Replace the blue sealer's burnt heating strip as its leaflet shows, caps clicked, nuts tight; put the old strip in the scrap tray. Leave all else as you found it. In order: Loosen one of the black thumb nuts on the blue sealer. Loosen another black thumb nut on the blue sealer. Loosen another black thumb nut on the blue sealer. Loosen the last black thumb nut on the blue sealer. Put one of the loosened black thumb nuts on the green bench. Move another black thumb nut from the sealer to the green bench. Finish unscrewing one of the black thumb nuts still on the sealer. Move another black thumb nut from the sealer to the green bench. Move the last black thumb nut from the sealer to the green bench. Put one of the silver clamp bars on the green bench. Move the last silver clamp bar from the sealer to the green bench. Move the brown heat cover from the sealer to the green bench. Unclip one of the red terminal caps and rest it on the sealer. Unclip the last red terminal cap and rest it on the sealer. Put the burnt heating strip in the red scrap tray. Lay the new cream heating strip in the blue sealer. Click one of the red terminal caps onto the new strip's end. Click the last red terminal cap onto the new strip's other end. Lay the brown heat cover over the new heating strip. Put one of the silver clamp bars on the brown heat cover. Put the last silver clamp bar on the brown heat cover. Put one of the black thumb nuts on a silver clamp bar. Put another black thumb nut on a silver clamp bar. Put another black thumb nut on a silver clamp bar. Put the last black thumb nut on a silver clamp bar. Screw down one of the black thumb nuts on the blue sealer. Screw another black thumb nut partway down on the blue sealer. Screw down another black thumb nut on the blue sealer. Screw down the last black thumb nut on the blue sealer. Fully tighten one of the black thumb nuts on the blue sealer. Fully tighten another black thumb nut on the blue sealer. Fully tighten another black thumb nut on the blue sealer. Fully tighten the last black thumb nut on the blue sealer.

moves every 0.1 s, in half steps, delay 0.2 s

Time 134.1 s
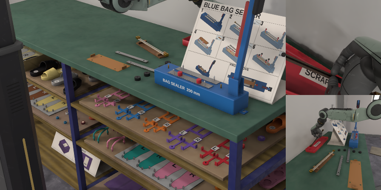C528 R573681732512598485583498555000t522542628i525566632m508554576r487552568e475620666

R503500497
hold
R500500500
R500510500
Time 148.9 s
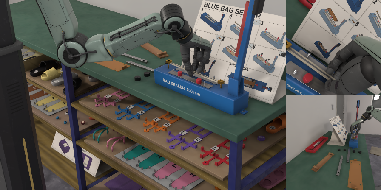C528 R541681636500600500572500569007t519542648i530569650m508568650r487551567e441649618

R500506500
R500504500
R500502500
hold
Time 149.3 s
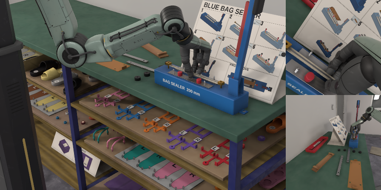C528 R541682636501600499571500571007t519542648i530569650m508568650r487551567e441649618

R500500500
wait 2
Rt500505499i500498500m500497499
R500498500t500499500i500499500m500499500
Ri500501500m500501500
hold
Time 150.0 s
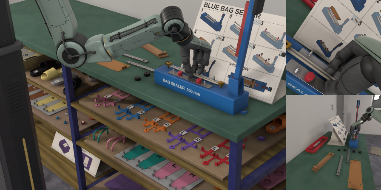C528 R541683636501600499571500571007t519542648i530569650m508568650r487551567e440649618

Rt500500499i500502500m500501500
Rt500499500m500501500
R500496500t500496500i500504500m500505500r500499502
R500492500t500497501i500504500m500506500r500499506
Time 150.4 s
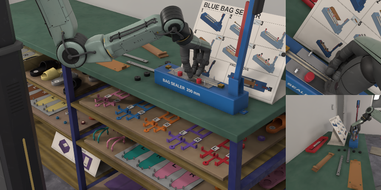C528 R541682636501600499571500571010t519540648i530571650m508569650r487551567e440649618

R500486500500504500500r500499508
R500482500502506501500r500499507
R499488502r500499506
R500496500502502501500r500499504
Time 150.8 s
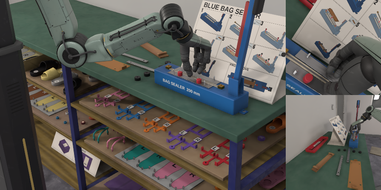C528 R541681636501600499572500570018t519537649i531574650m508575650r487550573e441649618

Rr500499503
hold
Ri500501500
Rt500495501i500508502m499496497
Rt500480503i498524504m498483483
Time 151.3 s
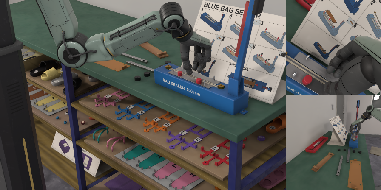C528 R541679636500600501573500568019t519537649i531575650m508575650r487548579e441649618

Rt500463501i493538501m499476461
Rt500458498i493539497m500485452
Rt500469496i493526495m501495460
Ri495512496
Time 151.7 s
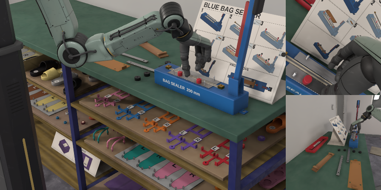C528 R541679636500600501573500568041t519518652i528599654m506557630r487548579e441649618

Rm501500492
hold
Rt501501500i499498500
R500498500t500504501i499496500
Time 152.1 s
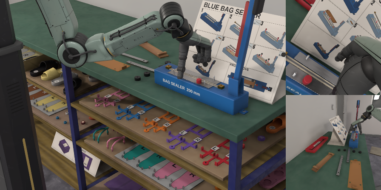C528 R541679636500600501573500568080t519488648i520622650m508553591r487548579e441649618

Rt500508501i499494500
R497496500t500510501i500494499
Rt500511500
R496498502t500510500
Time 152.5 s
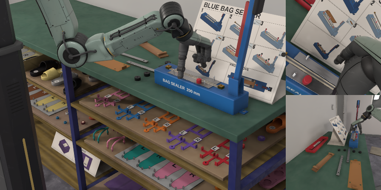C528 R541679636500600501573500568072t519491648i519612652m508553590r487548579e441649618

R495500503t500510500i500498499
R493500502t500509499i500494500
R493500502501500498500t500510493i500491496
R493500502t501511486i500490490
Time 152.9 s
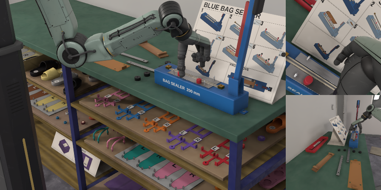C528 R540678637500600501573500568057t519505649i520608650m508553590r487548579e440649618

R493500502t502510484i501490486
R492502504t502506487i502491484
R490502502t501506493i502491490
R490502502501500498500t501508497i502491495
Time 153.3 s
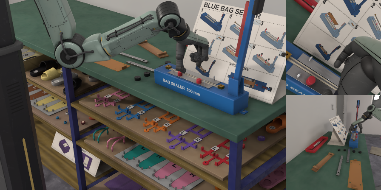C528 R538678637501600501573499568035t521519636i520595641m508553590r487548579e439650618

R489502504t500508499i501491499
R489502504501500498500t500508499i500495500
R489504504i500496500
R489504504t500496499i500497499m500500499
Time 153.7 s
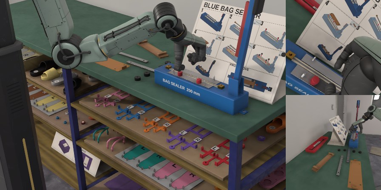C528 R536679638501600502573498568021t522528629i523583630m508553590r487548579e436650618

R489504504501500498500t501497499i501495498m500500497r500500498
R489504504t500499500i500499500m499500500r500500501
R490504502t500503501i500501501m500500501r500500501
R493504502t500504501
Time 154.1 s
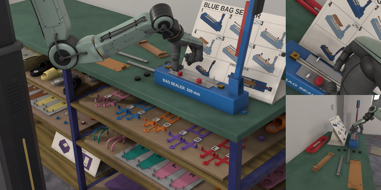C528 R534680639502600502573497568017t522529628i523578630m508553589r487548579e433651619

R493504502t500501500i500499500m501500500r500500499
R492504504501500498500t500502500i500501500m499500500r499500500
R493504502m499500500r499500500
R493504502i500501500r500500501
